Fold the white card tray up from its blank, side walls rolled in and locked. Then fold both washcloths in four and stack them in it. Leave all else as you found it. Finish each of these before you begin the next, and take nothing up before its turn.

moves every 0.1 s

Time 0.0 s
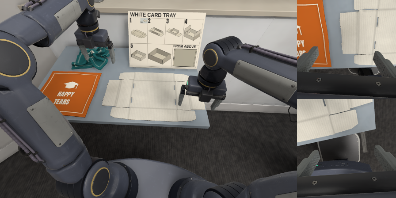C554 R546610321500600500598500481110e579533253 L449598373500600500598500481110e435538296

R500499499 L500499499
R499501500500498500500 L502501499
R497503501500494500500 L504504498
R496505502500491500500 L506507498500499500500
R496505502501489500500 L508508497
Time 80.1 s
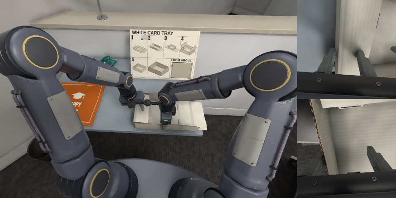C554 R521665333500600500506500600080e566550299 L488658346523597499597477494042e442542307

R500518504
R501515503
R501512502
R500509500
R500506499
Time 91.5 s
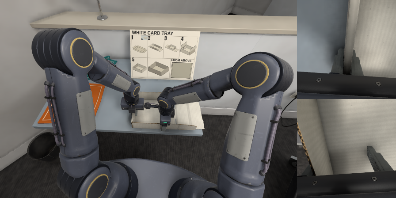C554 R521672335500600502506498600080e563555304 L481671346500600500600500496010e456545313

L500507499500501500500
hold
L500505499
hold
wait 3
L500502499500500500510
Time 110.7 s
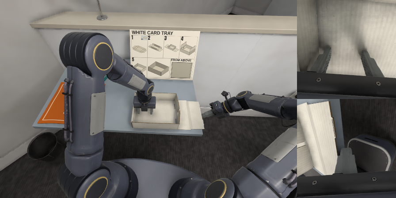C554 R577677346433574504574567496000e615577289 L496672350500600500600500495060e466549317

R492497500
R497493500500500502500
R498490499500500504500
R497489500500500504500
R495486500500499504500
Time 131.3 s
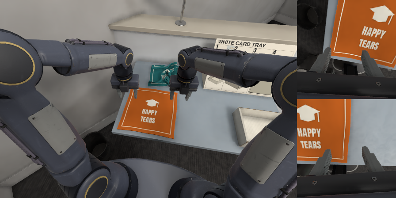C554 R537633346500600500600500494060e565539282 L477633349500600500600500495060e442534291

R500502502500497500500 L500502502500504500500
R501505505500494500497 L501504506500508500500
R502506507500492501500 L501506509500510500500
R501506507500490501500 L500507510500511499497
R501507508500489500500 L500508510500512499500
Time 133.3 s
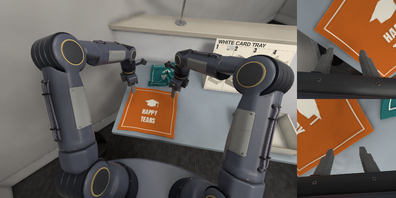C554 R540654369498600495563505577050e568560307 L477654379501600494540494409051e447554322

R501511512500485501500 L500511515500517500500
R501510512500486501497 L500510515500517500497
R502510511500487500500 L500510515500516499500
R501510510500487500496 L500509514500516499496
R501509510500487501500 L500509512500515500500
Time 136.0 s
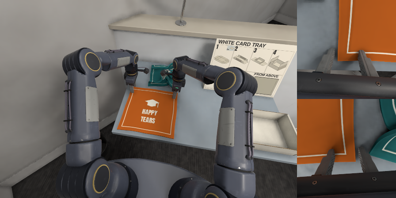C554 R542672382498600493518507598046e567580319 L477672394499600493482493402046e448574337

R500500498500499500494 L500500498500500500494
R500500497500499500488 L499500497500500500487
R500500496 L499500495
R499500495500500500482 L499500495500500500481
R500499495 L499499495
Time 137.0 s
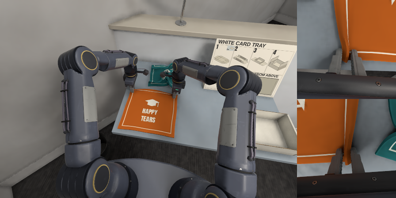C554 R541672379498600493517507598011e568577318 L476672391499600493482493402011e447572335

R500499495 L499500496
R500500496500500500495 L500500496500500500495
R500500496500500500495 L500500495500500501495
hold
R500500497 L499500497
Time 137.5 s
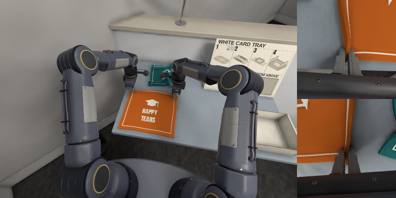C554 R541672378498600493517507598005e569576318 L476672389498600493482493402005e447571335

hold
R500500498500500500490
hold
R500500499
hold
R500499499 L500500498
R500494497501500499500 L500495497501500499500
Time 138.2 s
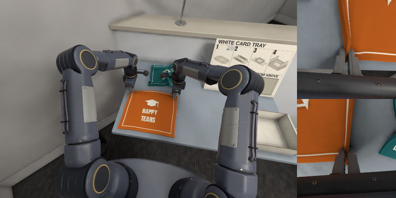C554 R541672377498600493518507598005e569576317 L476672389499600493482493402005e447570334

R499488496502500499500 L499489495
R499484494503500499500 L498484494502500500500
R499483492 L499483493503500500500
R499482491502500500500 L499482491
R498481489503500500500 L498481488502500499500
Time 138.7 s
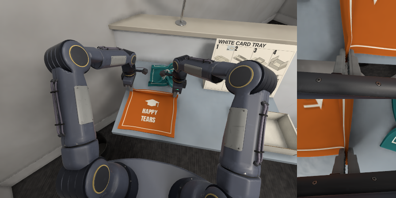C554 R540663373499600497518503598004e569568313 L475663385499600497482497402005e444563329

R497480486503500500500 L498480486503500499500
R497481484503500499500 L498481484503500500500
R497482482503500499500 L498482482503500500500
R497484479503500500500 L497483479503500499500
R496485477503500500500 L496485477503501499500
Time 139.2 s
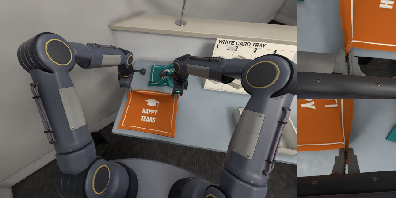C554 R538654364500600503518497598004e571557304 L474654376501600503482503402005e440553319

R496487475503500499500 L496487475503500500500
R496489474504500499500 L496489474504500500500
R495492472504500500500 L495491473504500499500
R494495472503500500500 L495495472503500499500
R495498472503500499500 L495498472503500499500
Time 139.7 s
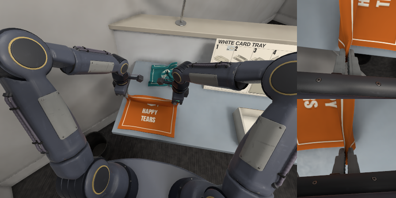C554 R535650350501600509518490598004e572547293 L471650362502600509482510402005e436543306

R495501472503500499500 L495501472503500500500
R495503472504500499500 L495503472503500500500
R496506473504500499500 L496506473504500499500
R496509474503500500500 L496509474504500499500
R496511477503500500500 L496511477503500500500
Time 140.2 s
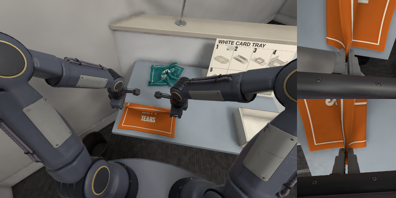C554 R533653336503599516518484597004e569541286 L468653348503599516482516403004e434539297

R496513478503500500500 L496513479503500500500
R497514481503500499500 L496514482503500499500
R497515483503500499500 L497515483503500499500
R497516485503500499500 L498516485503500500500
R498516487503500500500 L498516487503500500500
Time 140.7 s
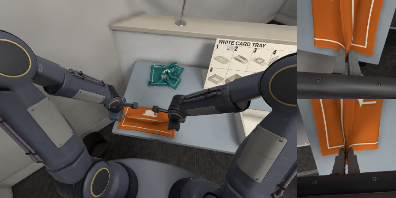C554 R531662327504598521517479596004e563540285 L467662339504598521482521404004e436538296

R499515490503500500500 L498515490503500500500
R499515492503500500500 L499515492503500500500
R499514494503500499500e479503506 L499514495503500500500e520502512
R500512495 L500511495502500499500
R500507497 L500506496
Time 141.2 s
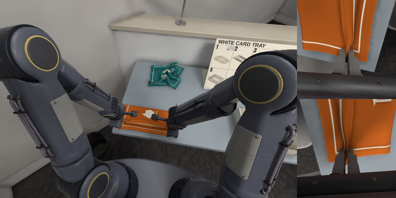C554 R530669324505597525517475595004e552541288 L466669336505597525483525405004e445539301

R500502498501500500500
L500500499
hold
hold
hold
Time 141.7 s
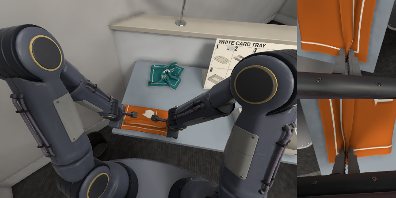C554 R530669324504597525517475595004e551541288 L466670336505597525483525405004e446539302

R500499497500500500511 L500498497500500500510
R499499494500500500526 L499498494500500500525
R499498492 L499498491
R499498490501500500540 L499498490501500500540
R499497489501500500527 L498498489
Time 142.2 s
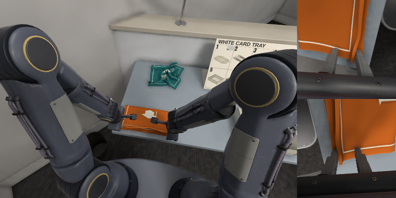C554 R529669320504597525517474595039e550540286 L465669332505597525483526405041e445538300

R498496489500500500523 L498497489500500500522
R499494489 L498494489
R499493490 L499492491
R499489492 L499489492
R499487494 L500487494
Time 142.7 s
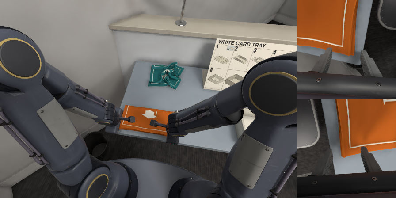C554 R529665316504597525517474595055e552537281 L464665328505597525483526405055e442535294

R500491496 L501491496
L500497498
hold
R500500500
hold
hold
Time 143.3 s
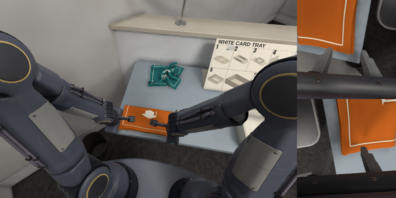C554 R528663315504597525517474595055e554536280 L464663327505597525483526405055e440535291

R501500502500496500500 L506497497500494500500
R501500505500492500500 L513494495499488499497
R502499506499490500500 L516493495499485498500
R501499506499489500500 L515494495499485498500
R501500508499488500500 L516495495498485498500
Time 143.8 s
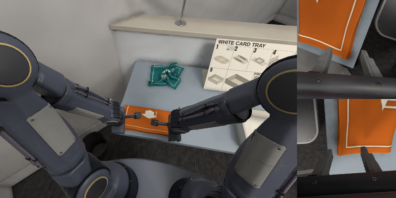C554 R529663318501597524504476597055e558538282 L470661325502597524503524403055e442534290

R501500509499487500497 L517495495498486498500
R502500509499486500500 L517495495499486498500
R502499509499484501500 L517496495499486498500
R502499510499483501500 L517496495499485498500
R502499511498483500500 L517497496498485498500
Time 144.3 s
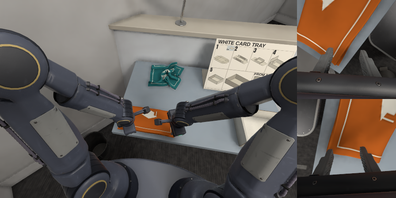C554 R530663324494598521476478595052e568541285 L479659323499598522531521407052e447533290

R502500511498483500500 L518498495498486499500
R502500511499482500500 L519498495499486498497
R502500510499482500500 L518498495499486498500
R501499511498482500497 L518499496499485498500
R502500512498482501497 L519500496499486499500
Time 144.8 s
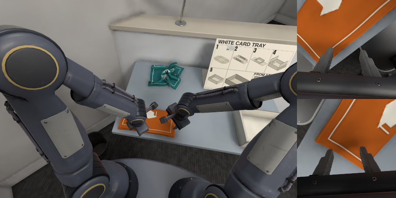C554 R531663330488598515446481582052e579547290 L489658321496598519556518419052e455533292

R503500511499482501500 L520500496499487499500
R503499511499481500500 L520500496500487499500
R502499510498482500500 L519500497500488500500
R502500511498482500500 L521501497500488500500
R502500510499483500500 L521502497500487499500
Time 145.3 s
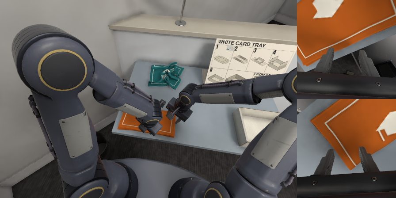C554 R532664336484598506422483560049e588555295 L500658319493598517573517434049e466535293

R502500510499483500500 L521502497500487499500
R502500509499484500500 L522502498500487499500
R502500509499485500500 L523503499500487500500
R502499508499486500500 L522503499500488500500
R502499508499487500500 L523503499500488499500
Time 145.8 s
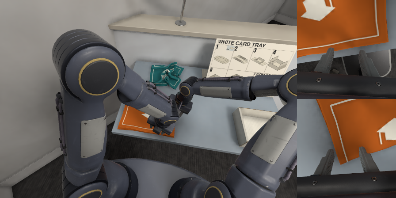C554 R533664342483598499408484535049e592562299 L512660319489598515587516454049e478538293

R501500507499489500497 L523504499501487499500
R501500506499490500500 L524505499501487499500
R501499504499491500500 L524505499500487499497
R500499502 L525505500500487499500
L523506500500488500500
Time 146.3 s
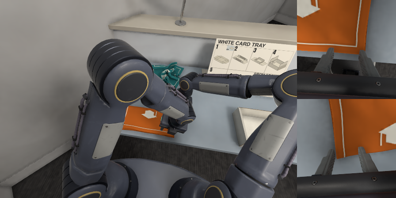C554 R534664345483598494403484519046e593566302 L526663319487598512596516477049e489542294

R499500499500500500500 L514504499500493500500
L504501499
R499499499
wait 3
L499499499
hold
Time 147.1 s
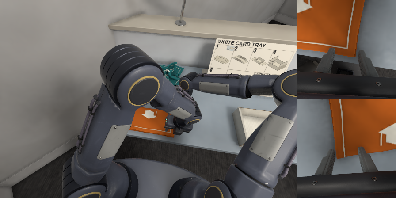C554 R534664345483598494403484519046e593566302 L530664319486598511597516483046e493544294

R498499500 L498499499
hold
hold
L499499500
hold
R500501499 L500500499
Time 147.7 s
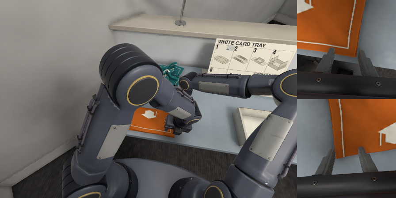C554 R534664345483598494403484519046e593566302 L529664319486598511597516483046e493544294

R501506500 L501506499500500499500
R502512500500500499500 L501513499
R501513501 L500514499500500499500
R501511500500500499500 L500511499
R500508499 L500508499500500499500
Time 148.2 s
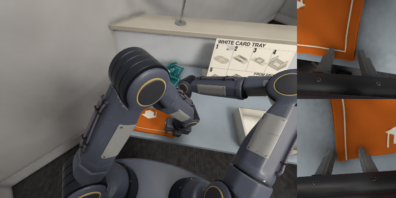C554 R535670345484599494403486519046e592569304 L530670318488599511598514483046e496547295

R499506499 L500506499
R499503500 L499503499
R499502500500499500496 L499502500500500500496
L498501500
R497500500501500500490 L497501500500500501490
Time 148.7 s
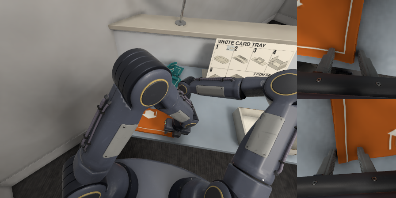C554 R535671345484599494403486519037e592570305 L530671319488599511598514483046e497548296

R496500500501501501500 L496500499
R496500499500501502493 L496500499501500502490
R496500499500500503500 L496500500501499503500
R496500500501500503494 L496500500501499503493
R496500500501500504500 L496500500501500504500
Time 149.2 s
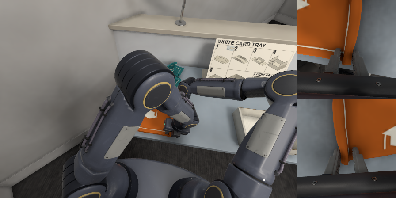C554 R533672346480598495404481519023e593571305 L528672319483598512597519484023e499548295

R496499500501500504494 L496500500501500504494
R496500500501501505500 L496500500500499504500
R495500500501501504493 L495499500500499504494
R495499500500500502500 L496499500501500503500
R496499500500500501493 L496499499501500501493
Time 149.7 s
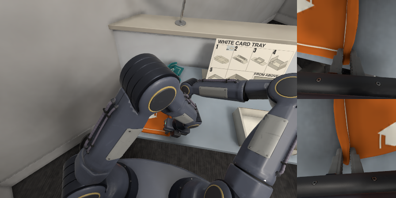C554 R531671346473596496405474519011e596572304 L526671319476596513595526485010e501549294

R497499500500500500493 L496500499500500500493
R498501499500500500495 L497500500500500500495
R498502499500500500495 L498500500500500500495
R499502499500500499495 L499500499500500500495
hold
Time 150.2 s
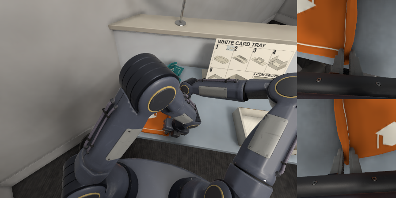C554 R530671346473596497405474519009e595572305 L525671319476596513595526485009e501549294

hold
hold
R498495499499500499500 L497494500499500498500
R496489500499500497500 L495487500499500497500
R494485500500500496500 L493483500499500496500
R492482500500500496500 L492482500500501496500
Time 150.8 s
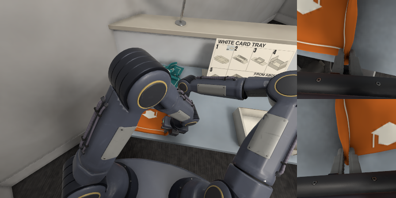C554 R529667346476597496405477520008e593570304 L524667320479597512596522485008e495545293

R490481501499499496500 L491482500500501496500
R488481502499499496500 L489481501499500496500
R486481502499500495500 L486481502499500496500
R485482502500500495500 L485482502499500496500
R490488501 L489489501
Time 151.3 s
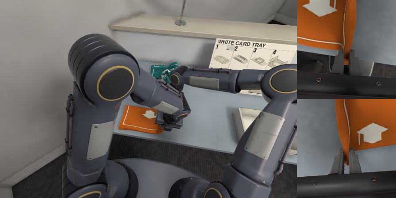C554 R522657348484598494403485519008e585565305 L518657321487599511598514483008e481538292

R497496500500500499500
hold
hold
hold
hold
R491492501500500497500 L491492500500500497500
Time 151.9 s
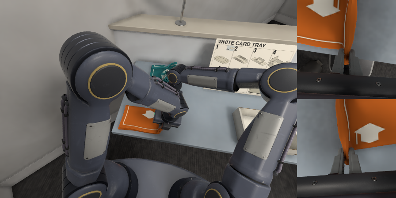C554 R522656348484599494403486519008e585564305 L517656321487599511598514484008e480538292

R482486502499499495500 L482486502499501495500
R475485503499499494500 L475485503499501495500
R474487504499500495500 L474487503499500495500
R473489504499500495500 L473489504499500495500
R473491504499499494500 L472491504499500495500
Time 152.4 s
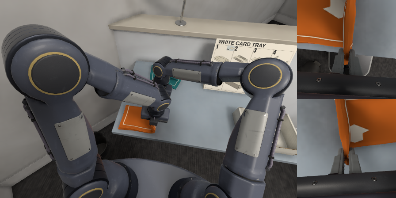C554 R510649350493599492402495519008e572563309 L505649323497600509598505482008e462533290

R471495505499499494500 L471494504499500495500
R471498505500500494500 L471497504499501495500
R472500504500500494500 L472501504499501495500
R473503504500499495500 L472503503499501495500
R474506504500499495500 L473506504499500495500
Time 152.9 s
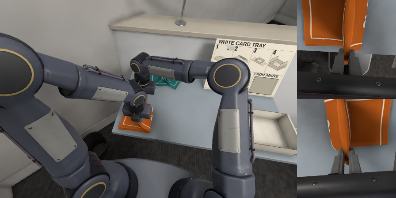C554 R494649353504599490402505517008e553568315 L489649326507599507598494481008e446532287

R475508503499500495500 L475509503499500495500
R477511503499500495500 L477511503500501495500
R479513503500499495500 L479512503500500495500
R482514502500499495500 L482513502499500495500
R484514502500500495500 L484514501499501495500
